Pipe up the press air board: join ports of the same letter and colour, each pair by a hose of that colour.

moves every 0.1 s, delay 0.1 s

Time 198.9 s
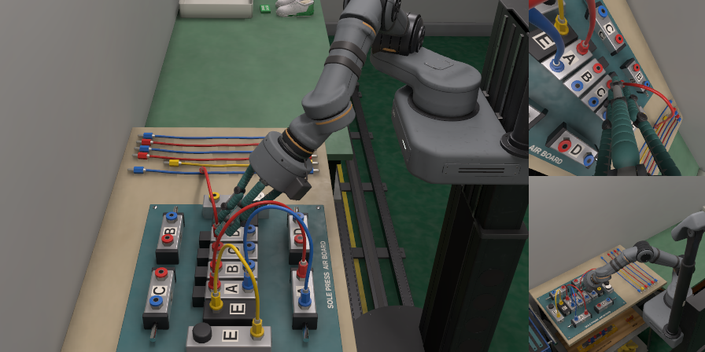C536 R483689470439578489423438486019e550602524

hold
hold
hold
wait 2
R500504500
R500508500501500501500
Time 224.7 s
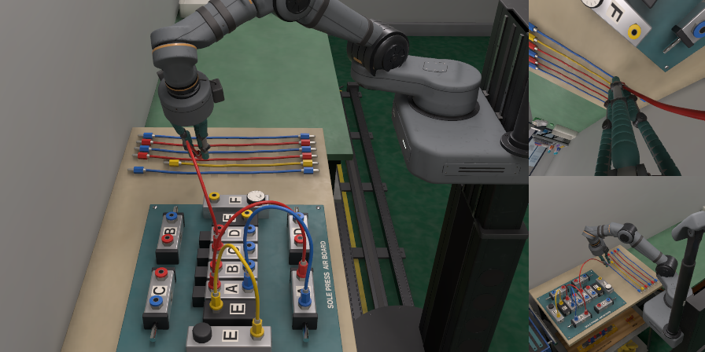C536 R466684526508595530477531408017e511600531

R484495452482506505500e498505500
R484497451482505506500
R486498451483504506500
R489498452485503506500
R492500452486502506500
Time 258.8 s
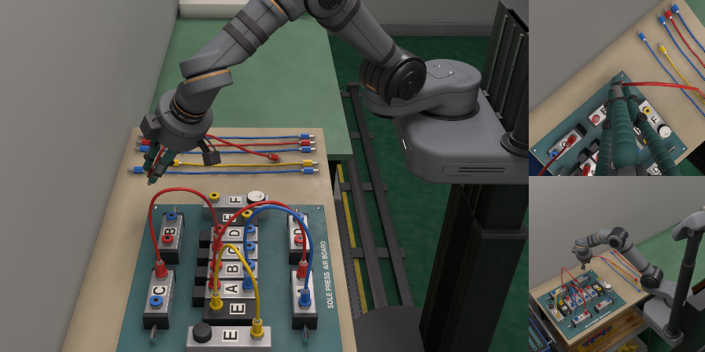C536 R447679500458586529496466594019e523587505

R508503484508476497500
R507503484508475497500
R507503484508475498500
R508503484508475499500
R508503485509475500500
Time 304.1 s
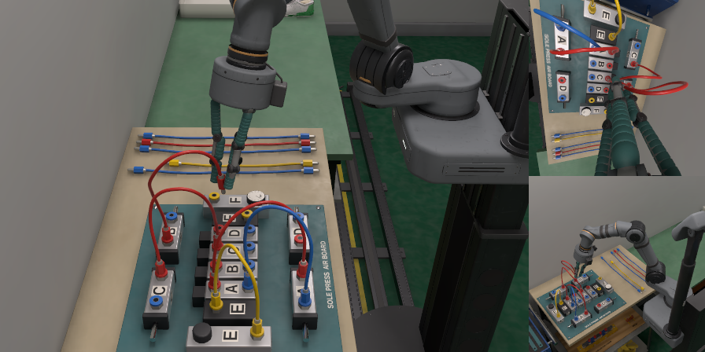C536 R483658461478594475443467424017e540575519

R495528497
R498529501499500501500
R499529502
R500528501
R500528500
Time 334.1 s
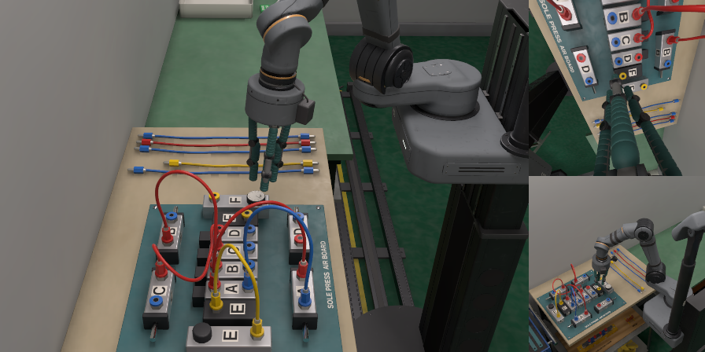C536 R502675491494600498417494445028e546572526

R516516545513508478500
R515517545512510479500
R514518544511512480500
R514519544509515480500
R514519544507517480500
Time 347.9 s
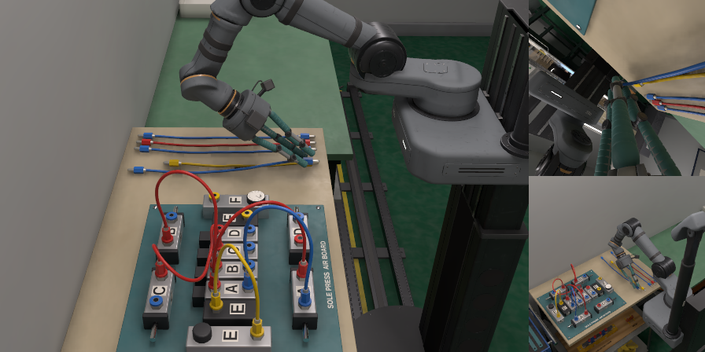C536 R525699544579562497438579503019e500605549

hold
Re505505507
Re507507509
R500500500499500500500
R498497495498501503500e509497505
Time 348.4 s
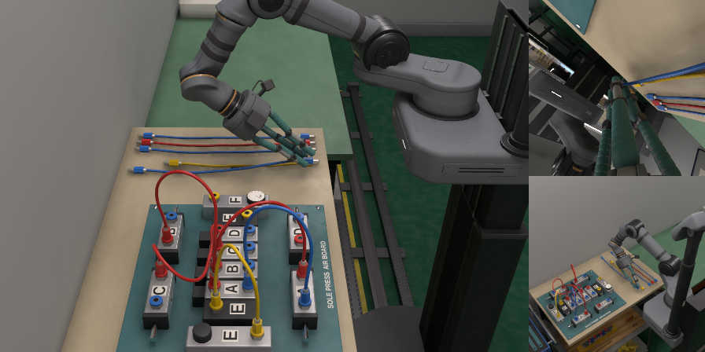C536 R525699544579562497438579503019e502607552

R493493487497501508500
R489489478496501515500
R485485469494502521500
R482482464493503524500
R481481463492504524500
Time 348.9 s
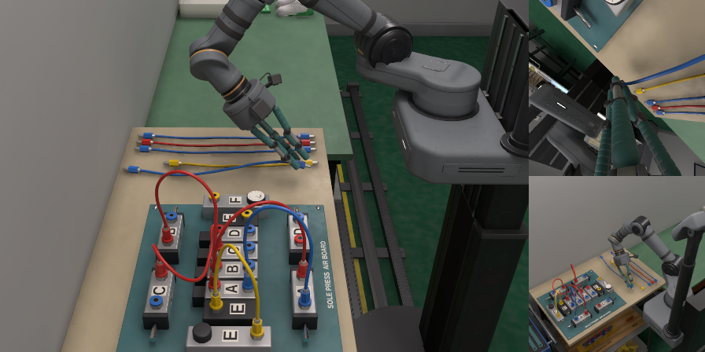C536 R519694532560579490420560499019e513596552

R481481464492505524500
R481482464493506525500
R481483462493506525500
R482484461494506524500
R482487461496506524500
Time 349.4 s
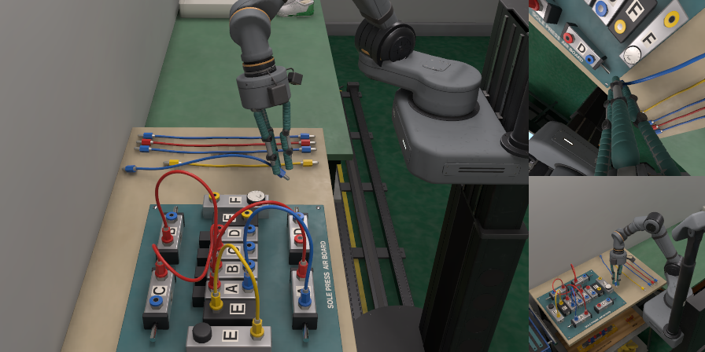C536 R508683510512596475401514504019e539577553

R482490459498505525500
R485493460500503523500
R489497462503501520500e512498478
R491500464505500519500e508505474
R493502465506498518500
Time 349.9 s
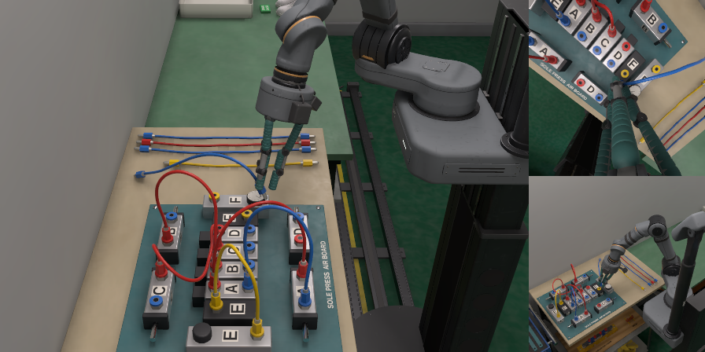C536 R501681490473593478404474508019e548575544

R494504465507496518500
R494508464508495519500
R493511464509494521500
R494513471509495519500
R496516483508497514500
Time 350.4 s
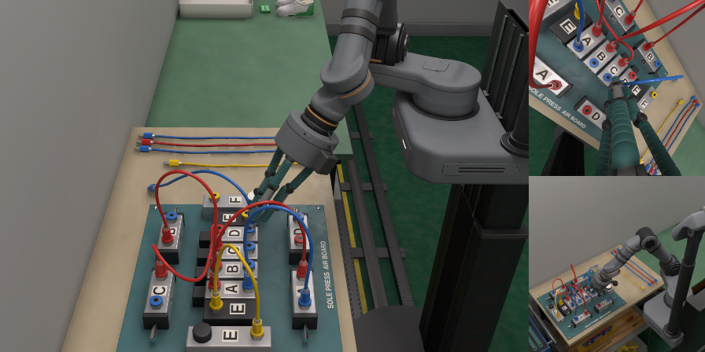C536 R498684473447584486416446495019e551582527

R497514494505499509500
hold
R499501502501500501500
hold
hold
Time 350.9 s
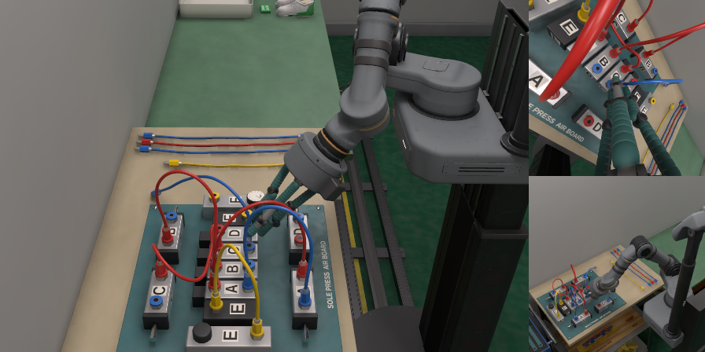C536 R498689470439578490422438490019e553589517

hold
hold
hold
hold
hold
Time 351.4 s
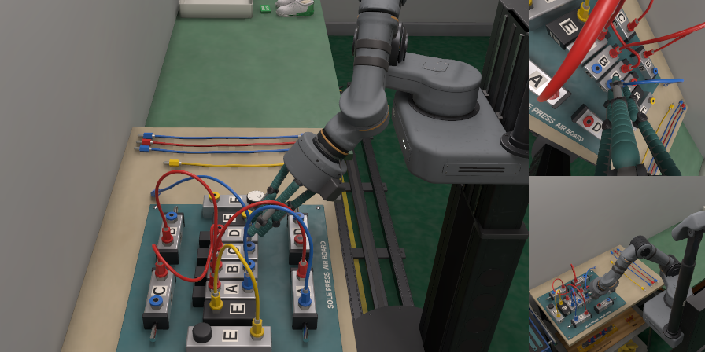C536 R497689470439578491422438489019e553589517

R500504500
R500507500
R500508500501500501500
R500508501
R500509501
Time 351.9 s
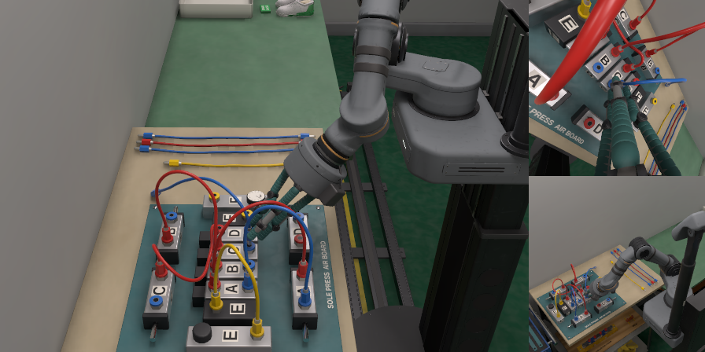C536 R497692470438578491423437489019e553591515

R499509501500500499500
R500513502501500498500
R500516503502500497500
R500515504502501497500
R499516504503501496500
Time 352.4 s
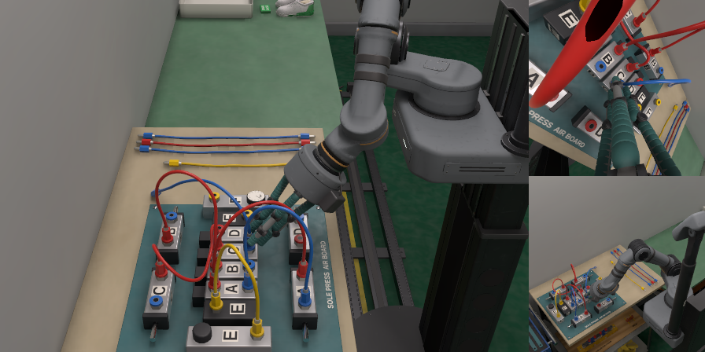C536 R498695470438578491423437489019e552593514

R499514504
R499515505
hold
hold
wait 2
R499509503501500497500
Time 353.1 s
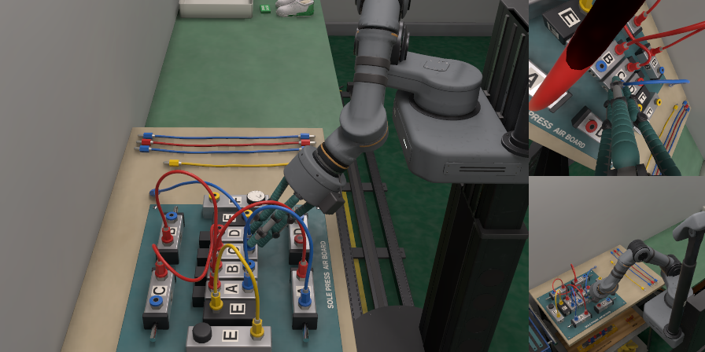C536 R497695470438578491423437488019e552593513

R500503501500500499500
R500500501499500500500
R500497500
hold
hold
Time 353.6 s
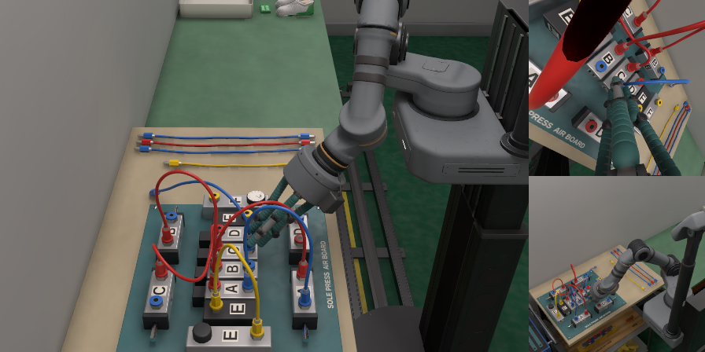C536 R497695470439578491422438489019e552593514

hold
hold
hold
hold
hold
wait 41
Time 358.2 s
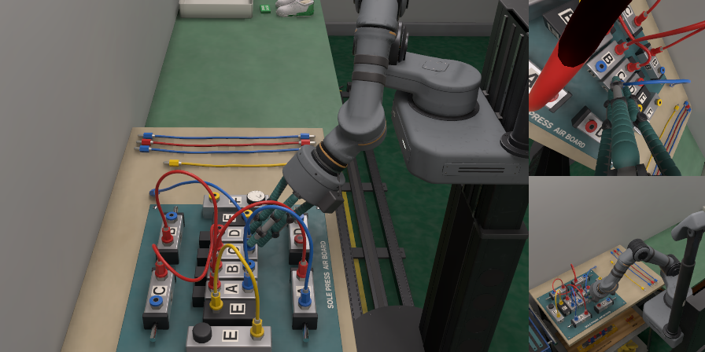C536 R497695470439579491422438489018e552593514

hold
hold
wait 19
R500497500500500502513
hold
hold
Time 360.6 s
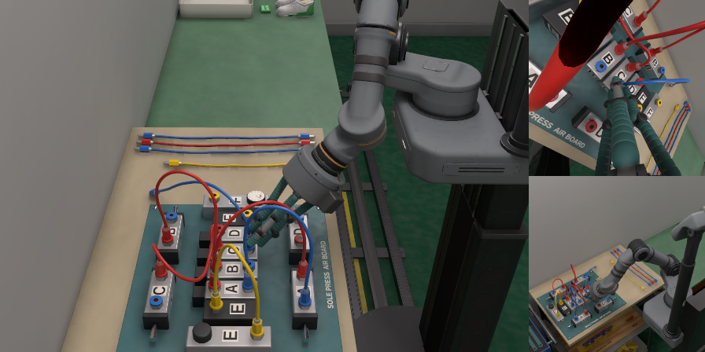C536 R497695470438578491423438489018e552593514

hold
R500497500499500501500
R501498500
hold
hold
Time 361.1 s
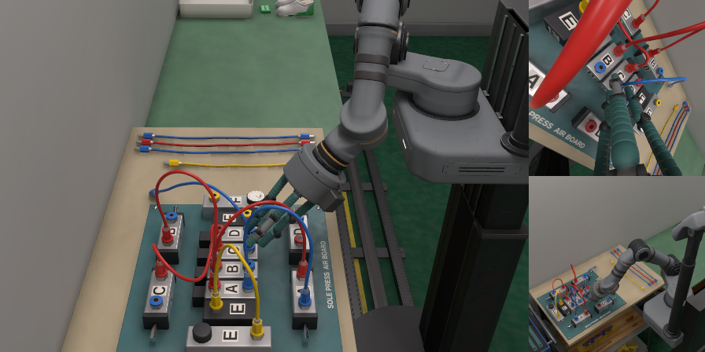C536 R497694470438578490423437489032e553592514

R504497501501503499500
R512490502501508496500
R517481501500514494500
R515471501500521493500
R508463501500526491500
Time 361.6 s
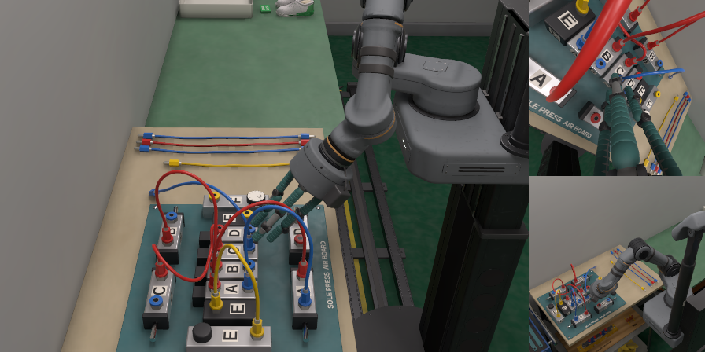C536 R502688470442581500419442501032e554587512

R496458500500528491500
R488456499499528492500
R486458499498528492500
R488461499496528492500
R489464497495527492500
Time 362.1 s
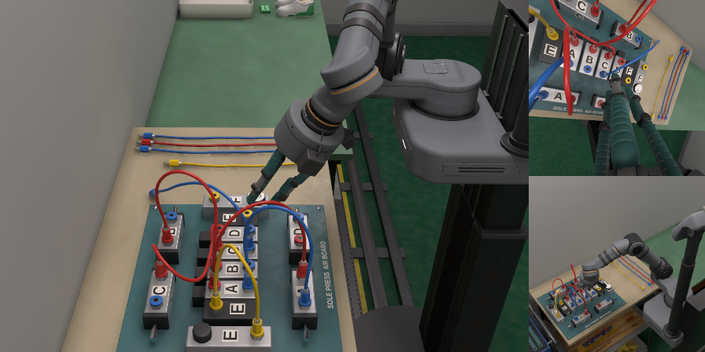C536 R499666470462590522422456545032e545584506

R491467496493527491500
R493470496492526491500
R494473496491526492500
R496475496489526493500
R497476496489523494500
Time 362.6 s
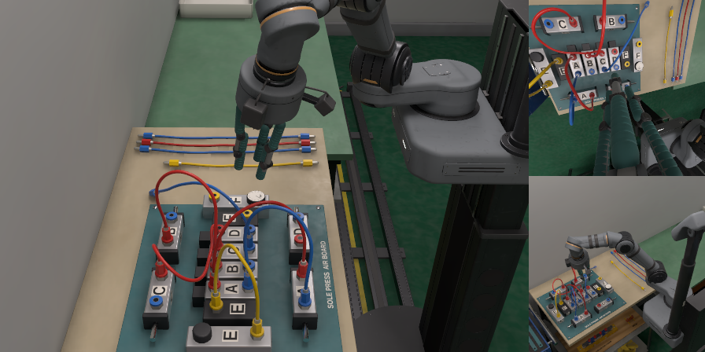C536 R496650468486597521445475580032e537584502

R497477498491518496500
R498482499494511498500
R499491500497505499500
hold
hold
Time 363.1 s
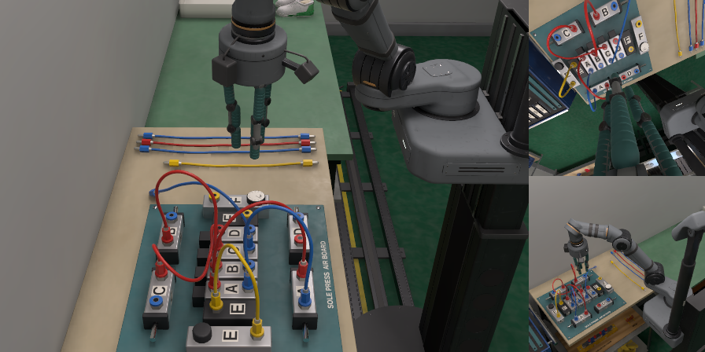C536 R495640467498600508468491595032e533584503

hold
hold
B499503500
B499512500
B500526500
B500540500
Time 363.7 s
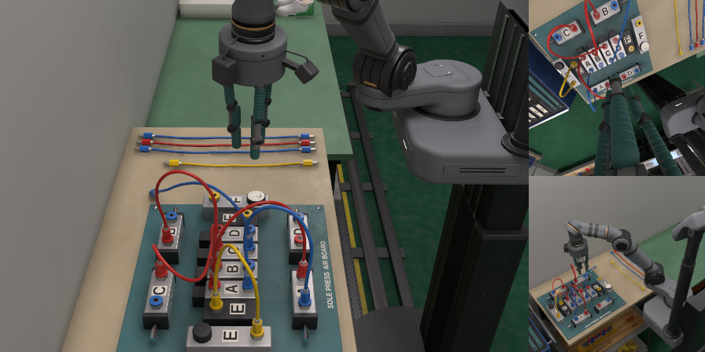C536 R495640466497600508469491595032e533584501

B500551500
B500557500
B499560500
B499559500
B500555501
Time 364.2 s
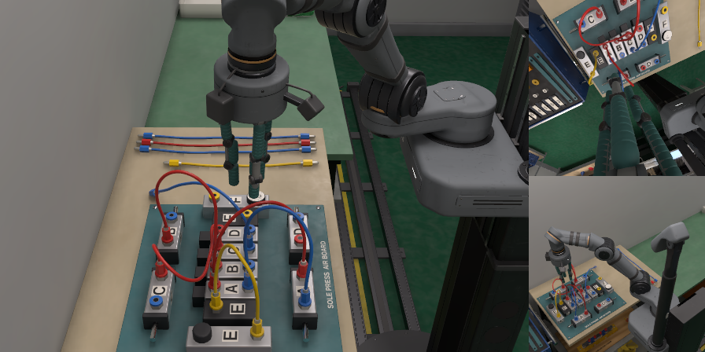C536 R495640437498600509468491594032e533584474

B500547501
B499535500
B499521500
B500508500
hold
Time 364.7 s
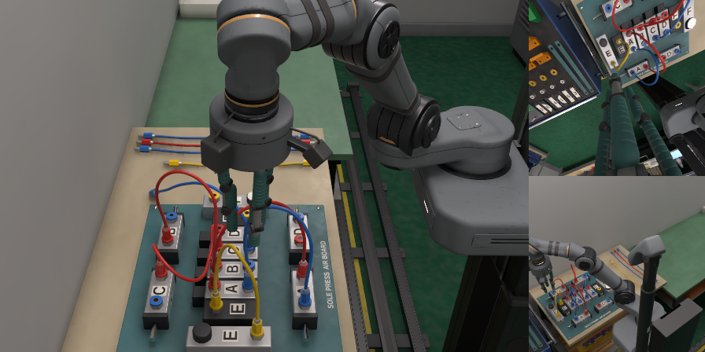C536 R495641414497600509468490594032e534584451

hold
hold
hold
hold
hold
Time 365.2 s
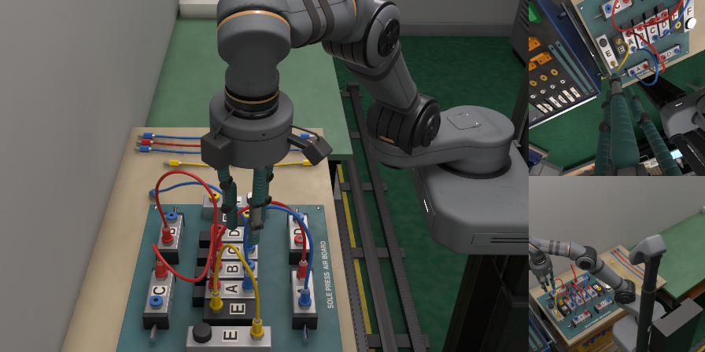C536 R495640415497600509468491594032e534584451

hold
hold
R500500501500501500500
R496501509499506500500
R491503520498512499500
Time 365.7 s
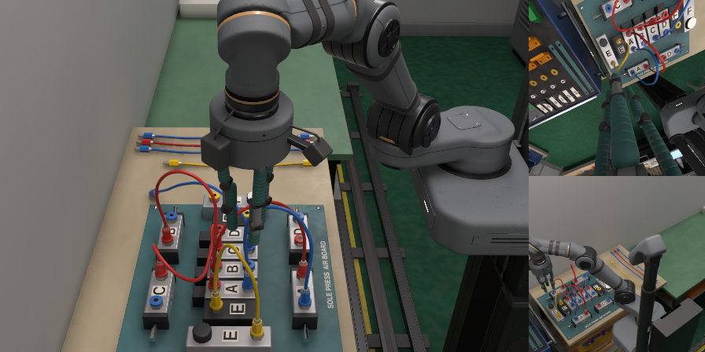C536 R495640415498600509470491595032e533584452

R485505533496519499500
R481506542495525500500
R481506546494527500500
R481506546494527500500
R481506546494527501500
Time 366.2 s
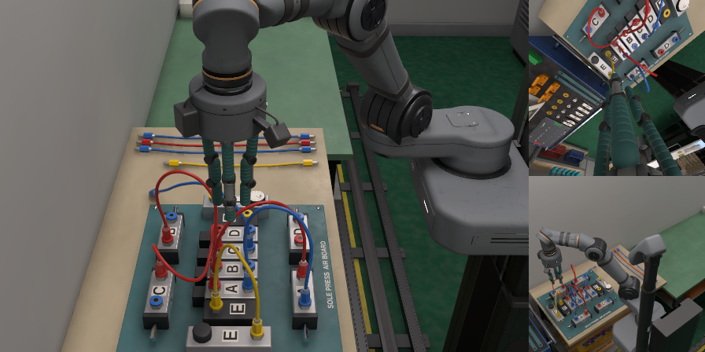C536 R487643433500600502506498600032e531580469

R481507546495528502500
R481506547495528502500
R481506547495527502500
R481507546495527503500
R481509546496528504500
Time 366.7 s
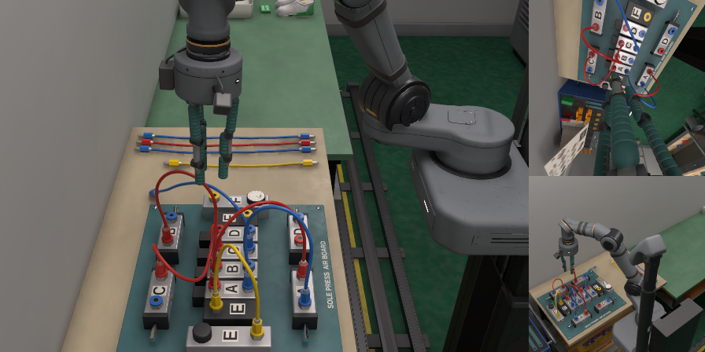C536 R477647458495600493554508583032e533577490

R480511544497528504500
R480515542497527504500e503500525
R479519539497527505500
R479522538498528505500
R479526536499528505500
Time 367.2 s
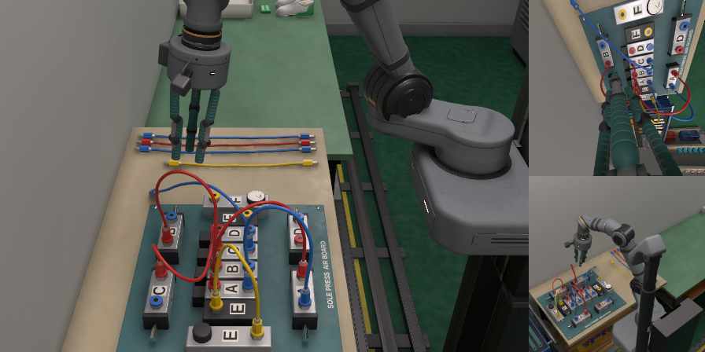C536 R467654482484598492588518544032e535576504

R478529533499527506500
R478531532500527506500
R478532532500528506500
R477532531501528506500
R477532531502527506500
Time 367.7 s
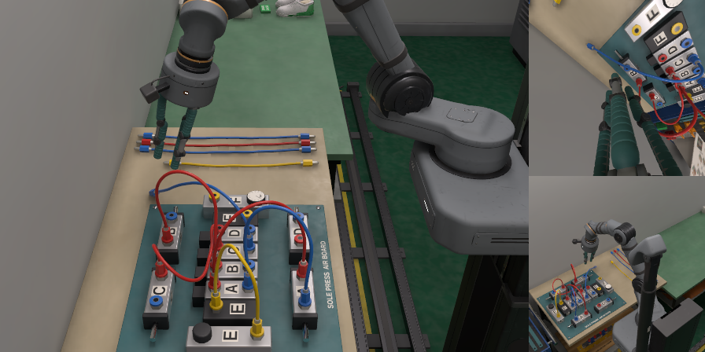C536 R455670501472596502596528494032e530578509

R477533530502527506500
R478533530503528506500
R480533527503527505500
R483532521503526504500
R489528513503521503500e477525493
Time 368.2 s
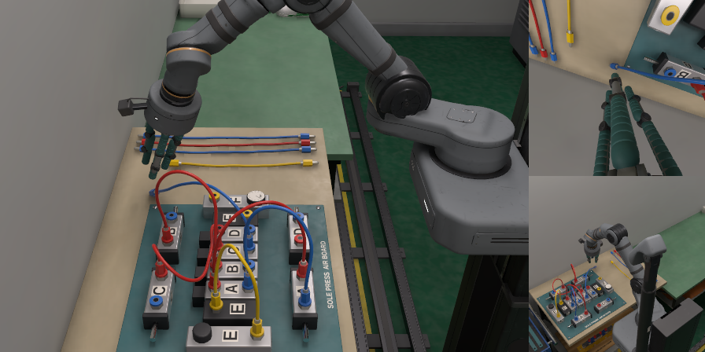C536 R443690519470593522575537446032e513590506

R495522505502515502500
R499512502501508501500
hold
hold
R500499499500500500500
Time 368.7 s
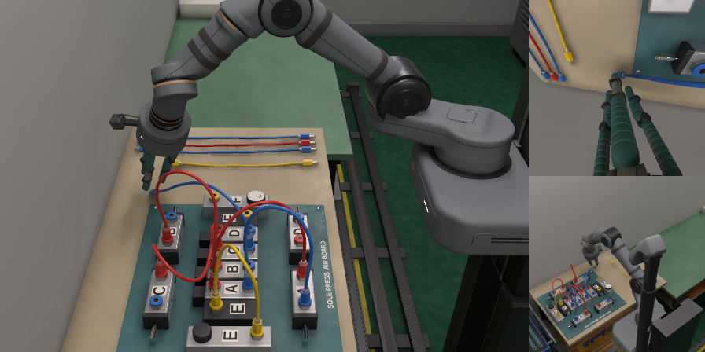C536 R441698521473592530563540433032e508596505

hold
R499501500
R500506501500502500500
R502511502501504500500
R502513502501503500500
